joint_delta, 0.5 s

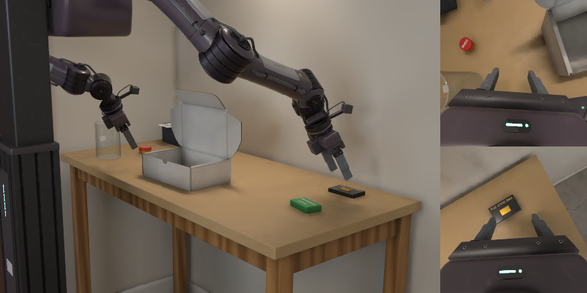R joints 25 38 -36 67 -31 -45 82, 601 -359 75, 44 -17 -88, -37 -93 0, 78. L joints -46 35 -15 122 15 -45 8, 297 252 90, 49 7 -87, -25 -94 -21, 64. Torso joints 844. Base. Camera -511 -1349 450, 57 79 -21, 81 -59 0

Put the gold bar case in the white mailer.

R546497456416486632360532 L500500500499500500500500 B500500500
